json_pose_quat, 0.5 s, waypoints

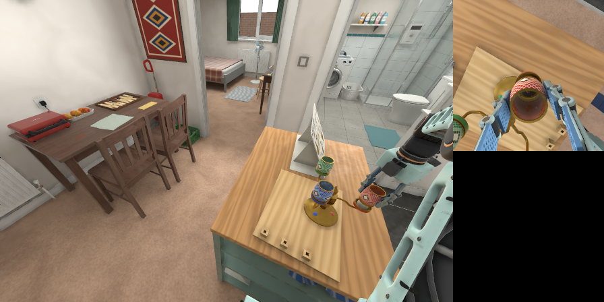R 548 -159 1011, 0 2 -100, -75 -66 -2, 56. Base. Camera -2 171 1509, 71 33 -63, 42 -91 0
{"arm": {"position": [0.548, -0.159, 1.011], "rotation": [0.011, -0.910, 0.414, 0.005], "gripper": 0.056}, "base": [0.000, 0.000, 0.000]}

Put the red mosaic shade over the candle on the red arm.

{"arm": {"position": [0.548, -0.158, 1.006], "rotation": [0.005, -0.910, 0.414, 0.004], "gripper": 0.051}}
